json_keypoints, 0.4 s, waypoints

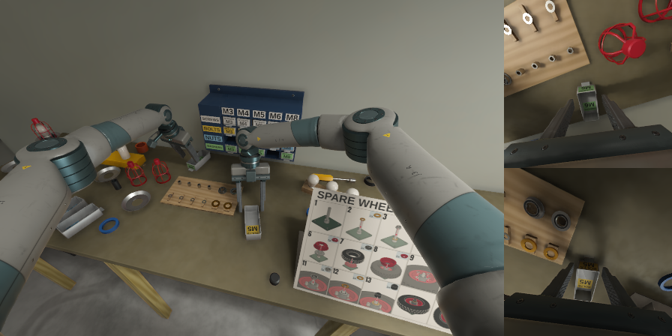R 609 -42 31, -35 0 -94, -2 -100 0, 68. L 885 216 71, 30 -17 -94, 50 87 0, 68. Base. Head -5 40. Camera 143 -6 619, 76 -6 -65, -8 -100 0
{"right": {"points": [650.4, -42.3, 144.0, 609.6, 2.1, 31.4, 608.0, -85.8, 31.6]}, "left": {"points": [849.3, 237.1, 183.8, 906.9, 254.2, 71.0, 862.9, 178.0, 71.3]}, "base": [0.0, 0.0, 0.000], "head": [-0.080, 0.699]}

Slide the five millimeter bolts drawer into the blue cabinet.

{"right": {"points": [650.2, -42.3, 131.9, 609.8, 2.2, 19.1, 608.2, -85.8, 19.3]}, "left": {"points": [848.0, 236.7, 184.1, 905.9, 254.1, 71.5, 862.0, 177.9, 71.5]}, "base": [0.1, 0.3, 0.000]}
